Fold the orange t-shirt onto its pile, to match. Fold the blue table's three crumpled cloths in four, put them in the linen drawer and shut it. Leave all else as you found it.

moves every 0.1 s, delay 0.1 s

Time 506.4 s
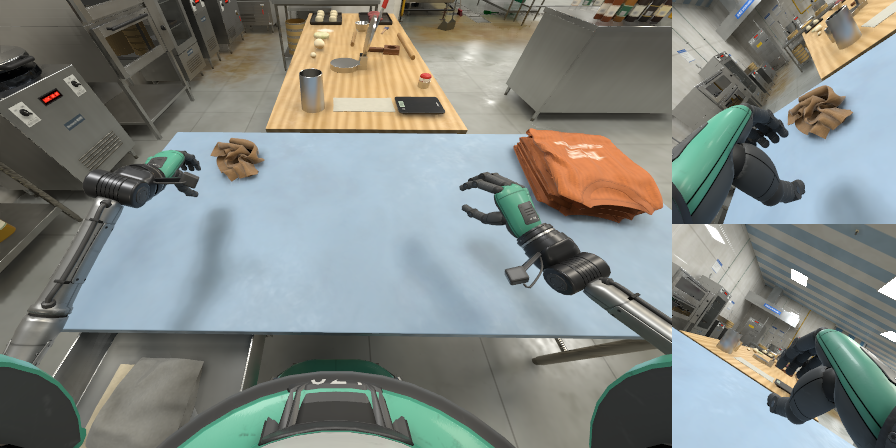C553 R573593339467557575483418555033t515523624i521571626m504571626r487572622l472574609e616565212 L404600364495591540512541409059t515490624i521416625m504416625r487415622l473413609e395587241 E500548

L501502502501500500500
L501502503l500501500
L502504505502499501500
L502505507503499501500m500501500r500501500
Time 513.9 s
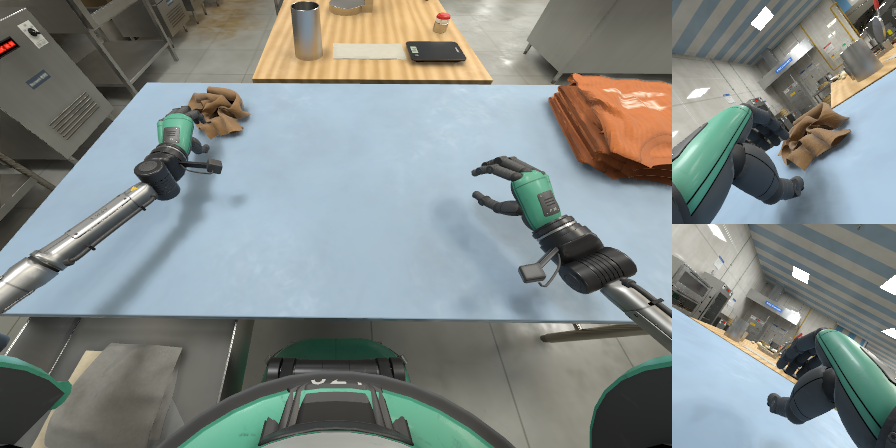C559 R573589328467557575483418555033t515523624i521571626m504571626r487572622l472574609e613563201 L407596381495567574505574433051t515486624i521420625m504421625r487420622l472418610e384569249 E500548

L490499502500511500500
L490499503500511500500
L491500503500511500500
L491501503500511500500
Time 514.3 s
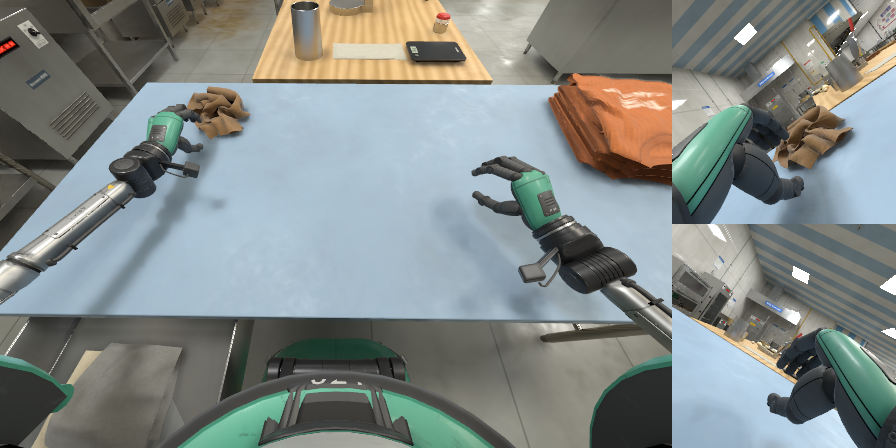C559 R573589328467557575483418555033t515523624i521571626m504571626r487572622l472574609e613563201 L403596382507567574493574433051t515486624i521420625m504421625r487420622l472418610e384570248 E500548

L490501504500511500500
L490501506500511500500
L491500507500510500500
L493501507500509500500
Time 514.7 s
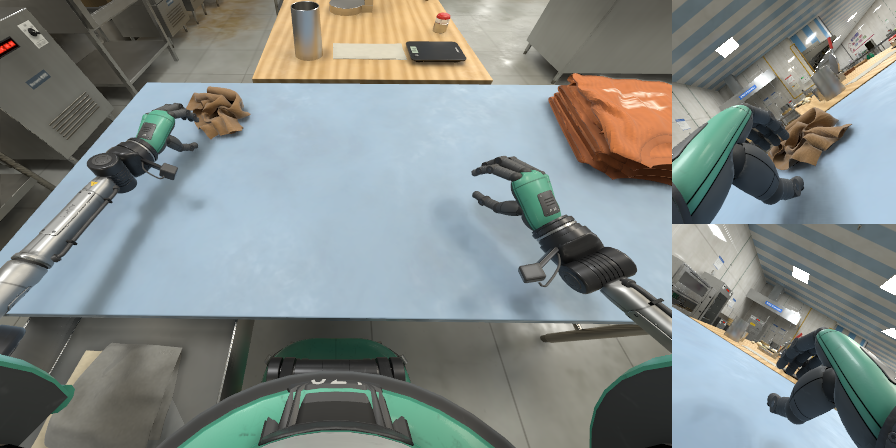C559 R573589328467557575483418555033t515523624i521571626m504571626r487572622l472574609e613563201 L400597384518567572483574435051t515486624i521420625m504421625r487420622l472418610e388574252 E500548

L493501507500509500500
L494502507500508500500
L494501507500507500500
L495501506500506500500
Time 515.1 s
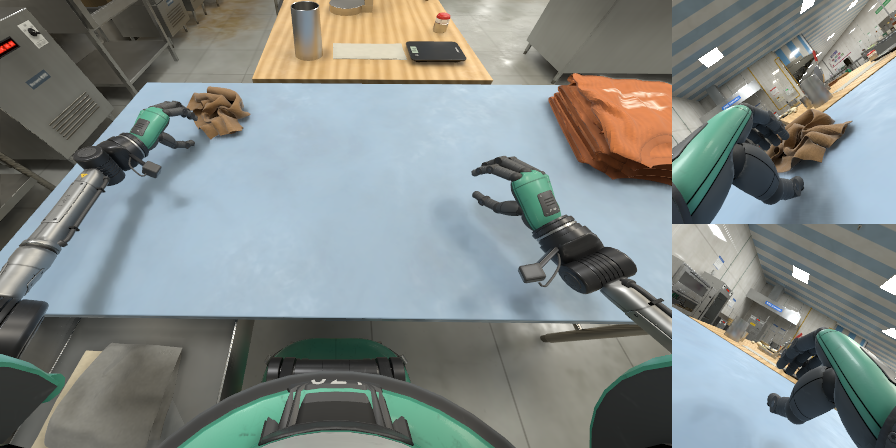C559 R573589328467557575483418555033t515523624i521571626m504571626r487572622l472574609e613563201 L398597386526567569476574437051t515486624i521420625m504421625r487420622l472418610e391573257 E500548

L496500505500504500500
L498501503500503500500
hold
hold
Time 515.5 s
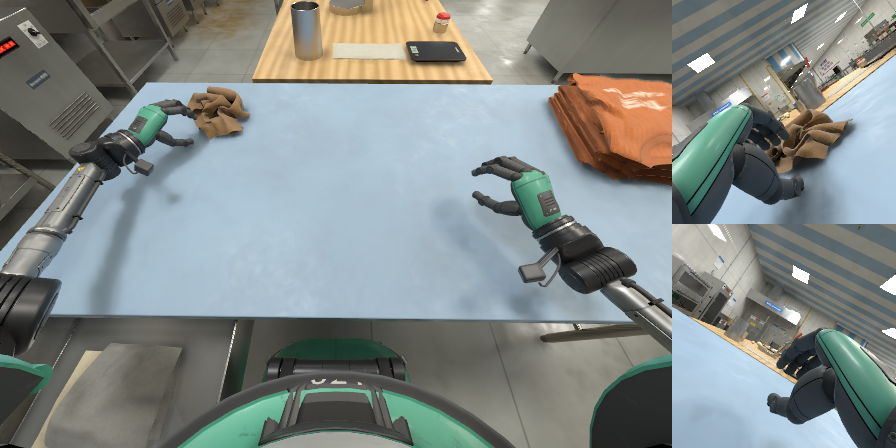C559 R573589328467557575483418555033t515523624i521571626m504571626r487572622l472574609e613563200 L396598388532567567471574440051t515486624i521420625m504421625r487420622l472418610e394571264 E500548

hold
L500500500t500498500i500502500m500501500r500502500l500502500
L500501500t500496500r500504500l500503500
L501502500t500498500m500502500r500502500l500501500
L502502500t500498500i500502500m500501500r500504500l500504500
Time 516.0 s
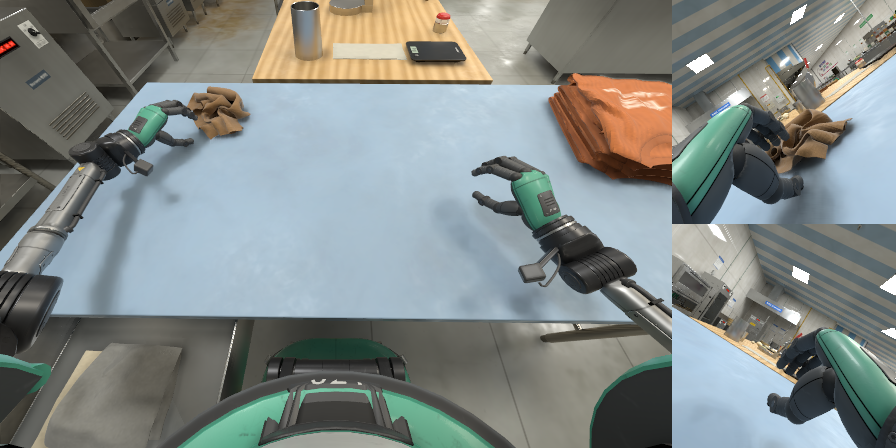C559 R573589328467557575483418555033t515523624i521571626m504571626r487572622l472574609e613563201 L396598389532567567471574439047t515484624i521422625m504421625r487422622l472420610e394572264 E500548

L502503500t500492499i500505499m500503499
L502503500t500496500i500505500m500505500r500505500
L502503500t500497500i500504500l500503500
L502502500t500497500i500503500m500504500r500505500l500504500
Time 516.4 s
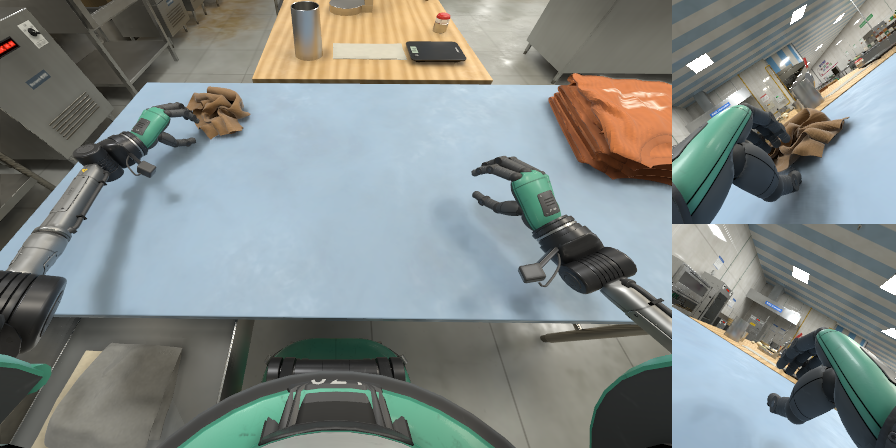C559 R573589328467557575483418555033t515523624i521571626m504571626r487572622l472574609e613563201 L397599389532567567471574439038t515479624i521427625m504426625r487427622l472423610e394572264 E500548

L502503499i500504500m500505500l500504500
L503503500i500501500m500501500r500504500l500505500
L503502500t501493499i500504500m500502500r500503500l500504500
L503502500t501492498i500505499m500502499r500504500l500504500
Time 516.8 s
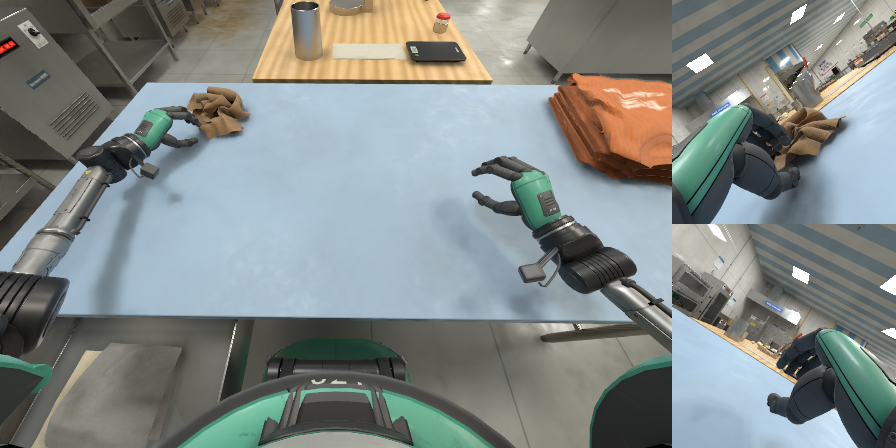C559 R573589328467557575483418555033t515523624i521571626m504571626r487572622l472574609e613563201 L398600389532567567471574439030t515474624i521430625m504429625r487432622l472429610e395573264 E500548

L503502500t501488497i500508498m500504499l500503500
L504501501t500493498i500505499m500504499r500502500l500503500
L504500502t499506502i500498501m500500501
L504500504t499506503i500499502m500503501r500501500
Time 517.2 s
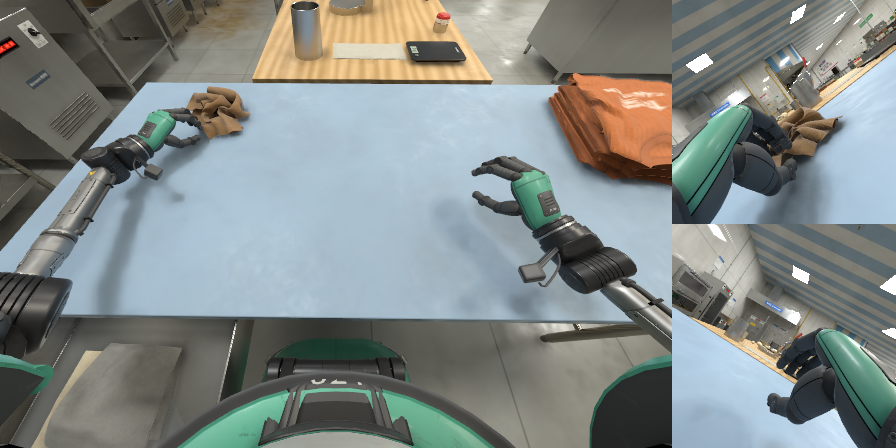C559 R573589328467557575483418555033t515523624i521571626m504571626r487572622l472574609e613563201 L400601389532567567471574439014t516464621i521437624m504434624r487435622l472433610e395573264 E500548

L504500505i500500501m500503501
L504501505t500499500i500501500m500501500r500501500l500501500
L504501505t501492498i500504499m500502499
L504500505t501487497i500507498m500503499r500505500l500505500
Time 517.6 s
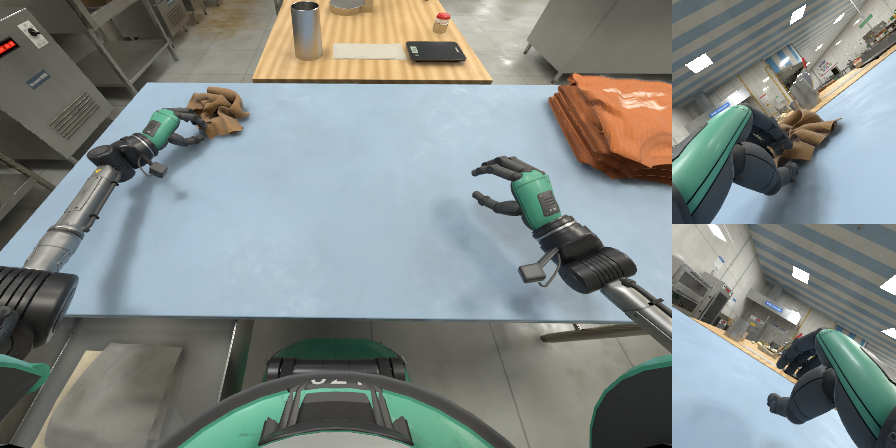C559 R573589328467557575483418555033t515523624i521571626m504571626r487572622l472574609e613563201 L401602391532567567471574439017t515468623i521436625m504435625r487436622l472434610e397573266 E500548

L504499504t501488497i500507498m500504499
L503500504
L503500504t499511503i500495502m500499501r500497500l500497500
L503500504
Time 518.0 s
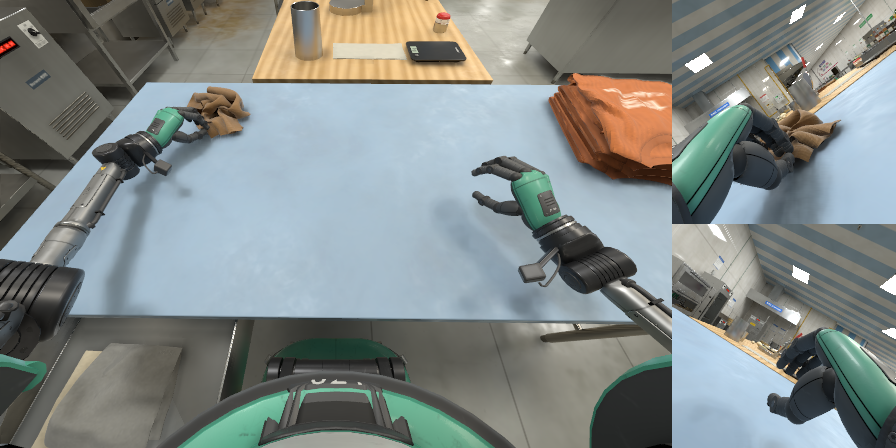C559 R573589328467557575483418555033t515523624i521571626m504571626r487572622l472574609e613563201 L403602393532567567471574439000t516456621i521443623m504439624r487440622l472438610e398573268 E500548

L503499504t499511503
L502499504
L502500503
L503500503
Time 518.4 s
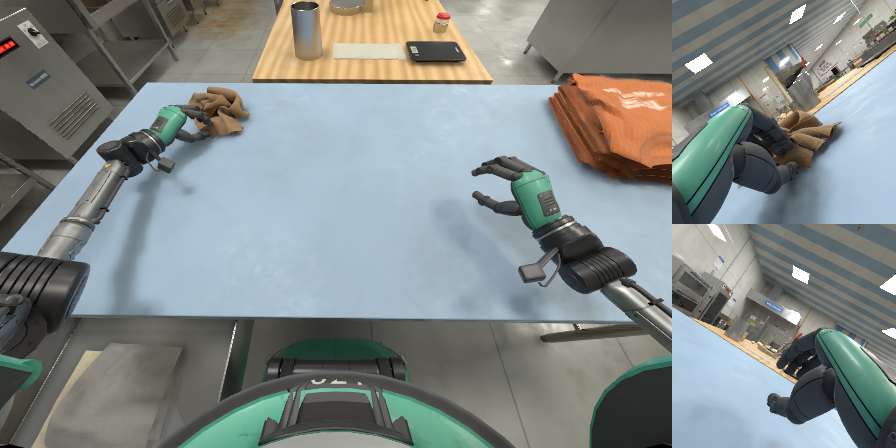C559 R573589328467557575483418555033t515523624i521571626m504571626r487572622l472574609e613563201 L404602394532567567471574439016t515468624i521438625m504437625r487437622l472435610e400572270 E500548

L503500503t500502500
L502500503t500502501
Lt500502501
hold
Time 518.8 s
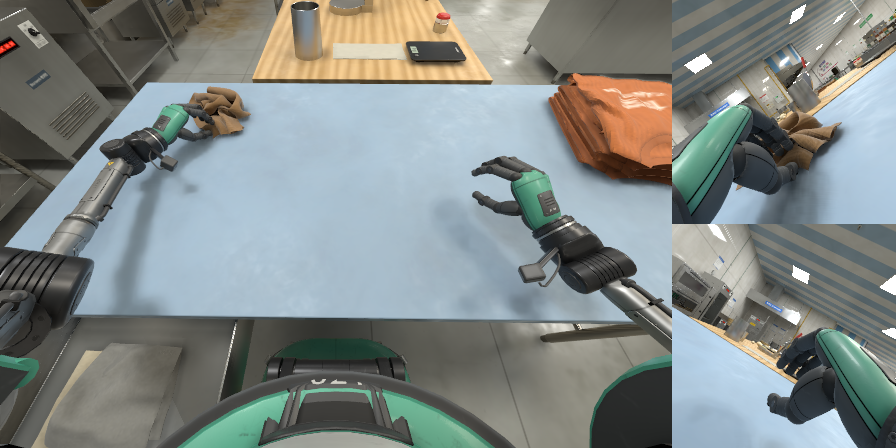C559 R573589328467557575483418555033t515523624i521571626m504571626r487572622l472574609e613563201 L405601396532567567471574439016t515468624i521437625m504437625r487437622l472435610e400572271 E500548

Lt500503500
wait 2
L499500499
L498500498
L496500496t499503501
L496501495
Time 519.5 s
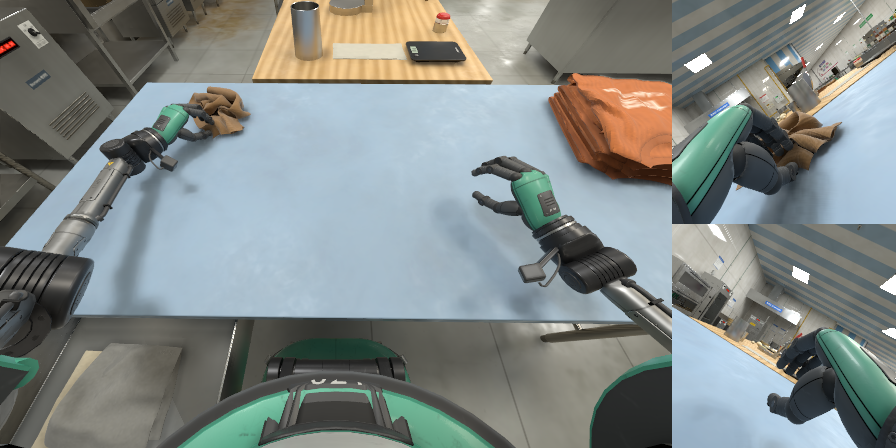C559 R573589328467557575483418555033t515523624i521571626m504571626r487572622l472574609e612563201 L405601395532567567471574439016t515469624i521437625m504437625r487437622l472435610e400572270 E500548

L496501495t499504501
L496500495
L495501495
L495502495
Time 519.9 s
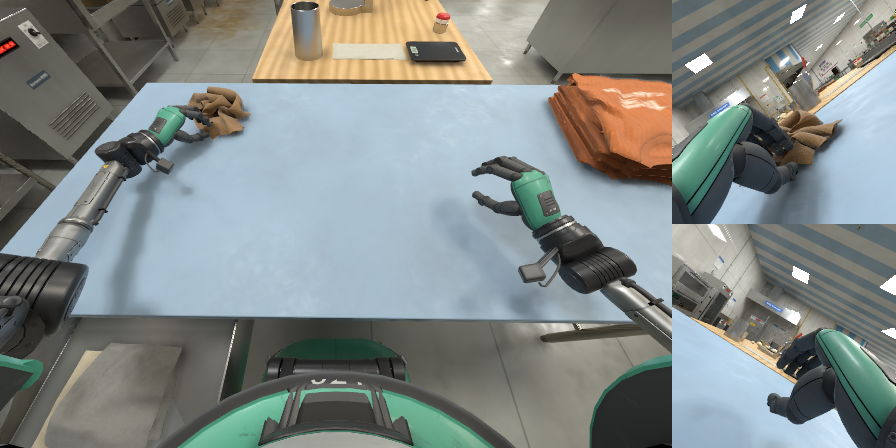C559 R573589328467557575483418555033t515523624i521571626m504571626r487572622l472574609e612563201 L403602393532567567471574439016t515468624i521437625m504437625r487437622l472435610e398573268 E500548

L496503495t500505501
L497504496t500506502
L498504497t500507502
L498505497
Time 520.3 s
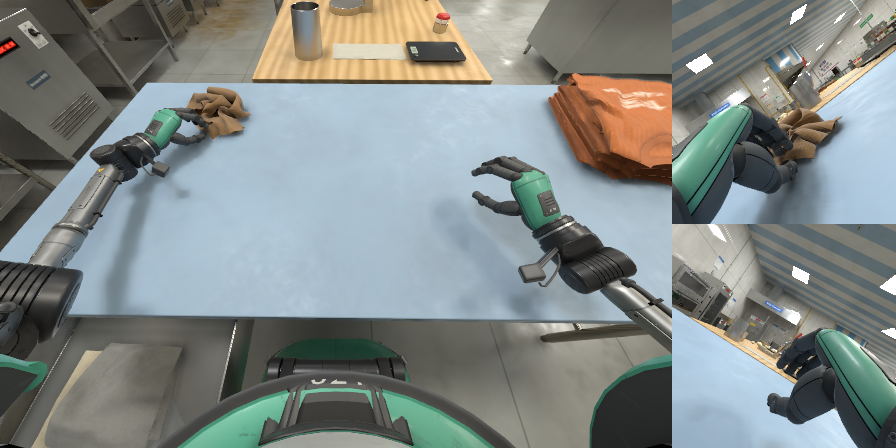C559 R573589328467557575483418555033t515523624i521571626m504571626r487572622l472574609e612563201 L401602391532567567471574440013t515466624i521437625m504437625r487437622l472435610e397573267 E500548

Lt499510502
Lt499512502
Lt499513502
Lt499514502
Lt499516502i500498500m500498500r500498500l500498500
L499503501t499517502
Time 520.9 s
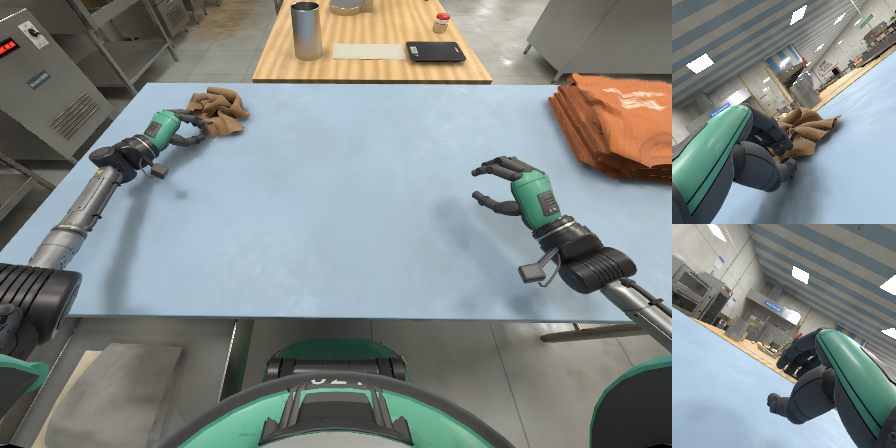C559 R573589328467557575483418555033t515523624i521571626m504571626r487572622l472574609e612563201 L401602391532567567471574440013t515465623i521437625m504437625r487437622l472435610e397573266 E500548

L499502501t499519502i500498500m500498500r500498500l500498500
L499502501t498520502i500498500m500498500r500498500l500498500
L499502501t498521502i500497500m500497500r500497500l500497500
L499502501t498522501i500496500m500496500r500497500l500497500
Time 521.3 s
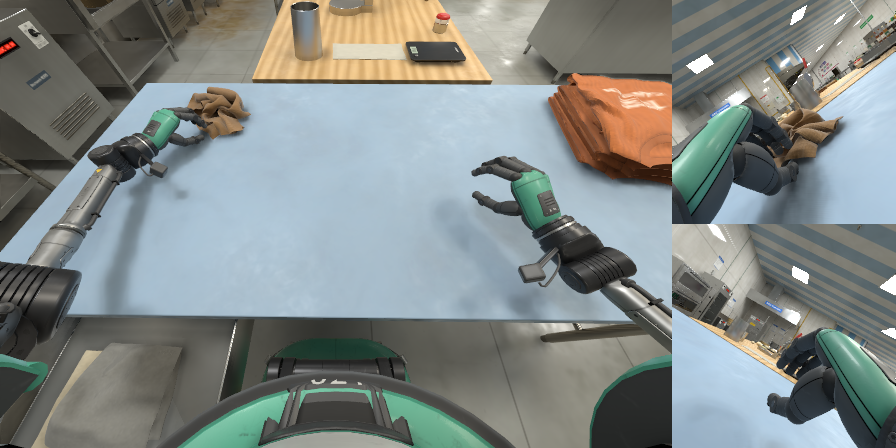C559 R573589328467557575483418555033t515523624i521571626m504571626r487572622l472574609e612563201 L401601391532567567471574440020t516469624i521435625m504435625r487434622l472432610e397573267 E500548

L498501502t497522501l500497500
L498501502t497523500i500496500m500496500r500496500l500496500
L498502502t497522500
L498502502t497523500i500496500m500496500r500496500l500496500
